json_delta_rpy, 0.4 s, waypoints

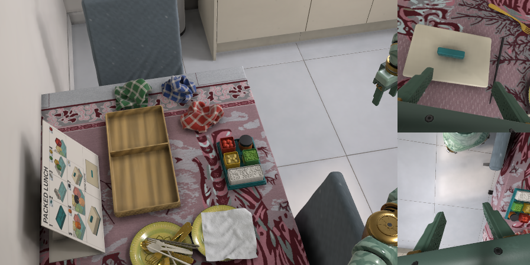R 388 -133 455, 0 0 -100, 7 100 0, 61. L 259 774 155, 26 47 -84, 88 -48 0, 97. Base. Camera -131 939 1629, 50 -35 -79, -59 -81 -1

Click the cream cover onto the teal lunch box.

{"right": {"position": {"x": 0.1, "y": 0.0, "z": -0.2}}, "left": {"position": {"x": -9.8, "y": 34.7, "z": -28.2}, "rotation": {"roll": 0.2, "pitch": -0.1, "yaw": 3.0}}}
